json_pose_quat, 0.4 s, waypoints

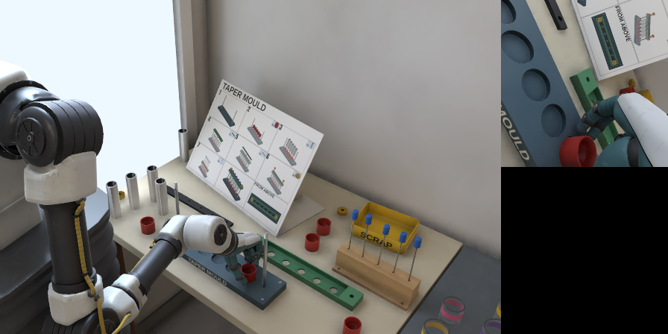R 342 -322 820, 6 -34 -94, 98 17 0, 45, tips 14 17 124, 24 77 125, 6 77 125, -10 41 60, -22 40 53. Base. Camera -439 -762 1729, 72 40 -56, 50 -87 1
{"arm": {"position": [0.342, -0.322, 0.820], "rotation": [0.134, 0.633, 0.754, -0.111], "gripper": 0.045, "thumb": [0.014, 0.017, 0.124], "index": [0.024, 0.077, 0.125], "middle": [0.006, 0.077, 0.125], "ring": [-0.010, 0.041, 0.060], "little": [-0.022, 0.040, 0.053]}, "base": [0.000, 0.000, 0.000]}

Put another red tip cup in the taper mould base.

{"arm": {"position": [0.345, -0.322, 0.836], "rotation": [0.132, 0.632, 0.756, -0.111], "gripper": 0.048, "thumb": [0.015, 0.015, 0.124], "index": [0.024, 0.079, 0.125], "middle": [0.006, 0.080, 0.125], "ring": [-0.010, 0.041, 0.065], "little": [-0.021, 0.039, 0.059]}}
